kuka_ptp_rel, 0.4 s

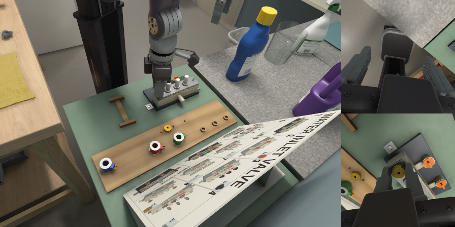R joints 23 38 28 104 -1 10 122, 373 -321 74, 0 0 -100, -60 80 0, 27. L joints -22 27 20 104 0 30 22, 411 49 186, 0 0 -100, 0 -100 0, 94. Torso joints 839. Base. Camera 580 -714 536, -22 57 -79, 87 49 11

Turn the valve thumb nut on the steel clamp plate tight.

R: PTP_REL {A1 0.17, A2 -0.58, A3 0.47, A4 -0.32, A5 1.53, A6 0.46, A7 -53.01}
